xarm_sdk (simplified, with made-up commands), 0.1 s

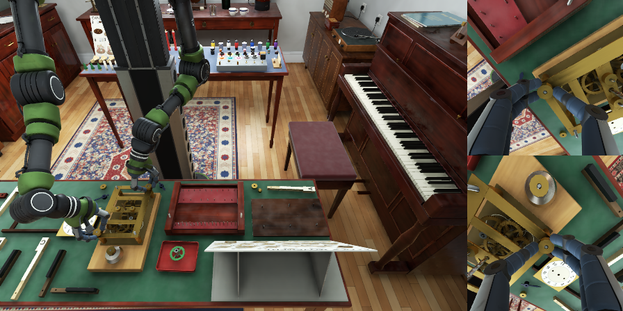R 579 -55 906, 0 0 -100, 72 -70 0, 17, tips 0 -18 145, 12 16 147, -12 17 147. L 392 71 906, 0 1 -100, 79 -61 -1, 17, tips 0 20 145, 12 -14 147, -12 -15 147. Base. Camera 981 401 1655, -71 0 -71, 1 100 -1
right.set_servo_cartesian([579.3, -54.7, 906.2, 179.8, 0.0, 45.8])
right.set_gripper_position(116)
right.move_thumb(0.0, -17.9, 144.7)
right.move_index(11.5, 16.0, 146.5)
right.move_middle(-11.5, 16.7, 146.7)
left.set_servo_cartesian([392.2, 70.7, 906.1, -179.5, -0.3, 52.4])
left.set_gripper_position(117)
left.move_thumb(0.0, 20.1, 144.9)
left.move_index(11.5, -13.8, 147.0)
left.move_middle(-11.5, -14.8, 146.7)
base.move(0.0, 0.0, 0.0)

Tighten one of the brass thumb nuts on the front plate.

right.set_servo_cartesian([580.2, -54.4, 906.3, 179.9, -0.4, 16.2])
right.set_gripper_position(9)
right.move_thumb(0.0, -11.0, 142.2)
right.move_index(11.5, 8.5, 143.9)
right.move_middle(-11.5, 8.9, 144.2)
left.set_servo_cartesian([392.5, 69.2, 906.8, -179.7, -0.2, 23.1])
left.set_gripper_position(4)
left.move_thumb(0.0, 13.2, 142.4)
left.move_index(11.5, -7.4, 144.2)
left.move_middle(-11.5, -7.9, 144.4)
base.move(0.0, 0.1, 0.0)
